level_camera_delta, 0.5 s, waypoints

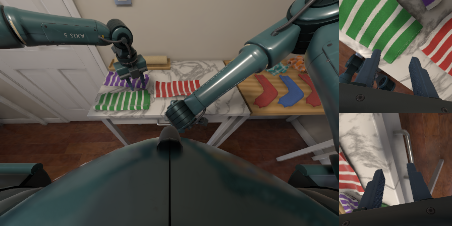R 27 418 273, 0 86 52, 1 52 -86, 35. L -145 344 400, 1 100 9, 87 -5 50, 44. Base. Head 0 54. Camera 1302, 0 81 58, 100 0 0

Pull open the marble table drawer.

R490558488524500500500 L500500500
